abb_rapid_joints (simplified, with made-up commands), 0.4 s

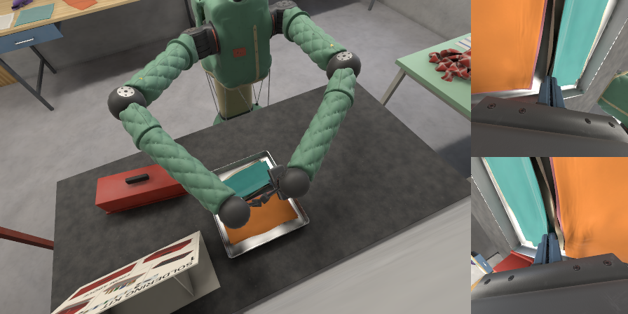R joints 107 42 -118 74 119 -106 -64, 841 -394 33, -50 -2 -86, 86 2 -50, 3. L joints 97 -2 -102 54 127 -101 -33, 833 -202 33, -50 -2 -87, -87 -3 50, 2. Torso joints 452. Base. Camera 1146 -420 805, -52 14 -84, 38 92 -8
T_ROB_R: MoveAbsJ [107.4,41.9,-117.7,73.9,119.2,-105.8,-63.9], v10, fine, tool0;
T_ROB_R: g_MoveTo 2.5;
T_ROB_L: MoveAbsJ [97.3,-1.7,-101.6,54.1,127.5,-100.7,-32.6], v10, fine, tool0;
T_ROB_L: g_MoveTo 2.0;
Set_torso [451.6];
Set_base [0.0,0.0,0.0];

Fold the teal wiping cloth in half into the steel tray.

T_ROB_R: MoveAbsJ [107.5,41.5,-117.4,73.2,119.1,-106.4,-64.6], v20, fine, tool0;
T_ROB_R: g_MoveTo 3.0;
T_ROB_L: MoveAbsJ [97.1,-2.0,-101.6,53.5,127.7,-101.1,-32.3], v10, fine, tool0;
T_ROB_L: g_MoveTo 0.0;
